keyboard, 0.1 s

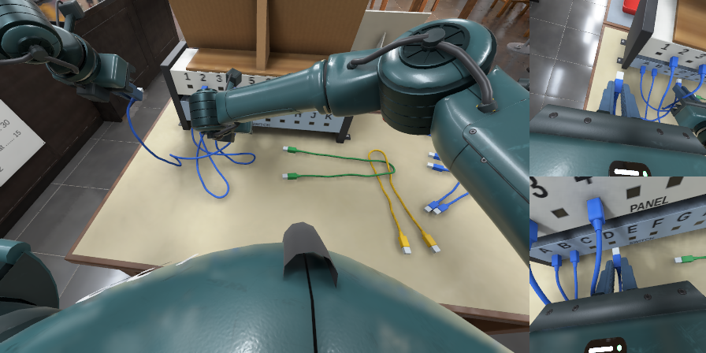R -73 385 467, 10 71 70, 99 -1 -13, 13. L -285 277 440, 7 80 59, 99 0 -12, 13. Base. Head 8 52. Camera 466, 0 79 61, 100 0 0

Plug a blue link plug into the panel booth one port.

R> a1 f2 w2 x13 L> x13
